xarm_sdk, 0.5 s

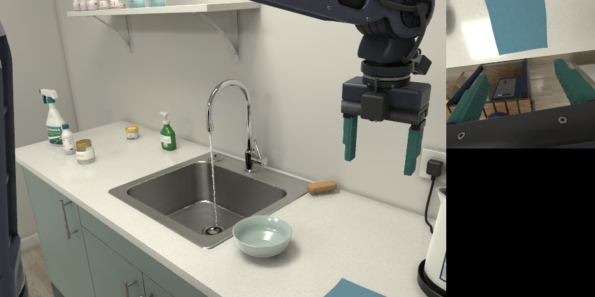R 678 -297 1271, 5 3 -100, 9 -100 -2, 82. Camera 112 -558 1513, 64 69 -34, 72 -69 -5
arm.set_servo_cartesian([678.3, -296.8, 1271.0, -178.7, -3.2, 4.9])
arm.set_gripper_position(637)

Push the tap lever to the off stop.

arm.set_servo_cartesian([743.1, -187.7, 1231.1, -175.9, -10.1, 7.4])
arm.set_gripper_position(232)
